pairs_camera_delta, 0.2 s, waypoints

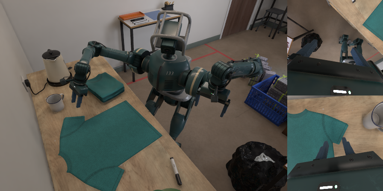R -377 42 1068, -29 86 42, -68 -49 54, 44. L 299 59 874, 0 74 67, -83 -38 42, 110. Base. Camera 1767, 0 -74 -67

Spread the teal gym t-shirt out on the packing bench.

R: position x=-22 y=+19 z=+14 rotation rx=-2.0 ry=-0.6 rz=+2.9 grip=-5 | base forward=+0 left=+0 turn_left=+0.0
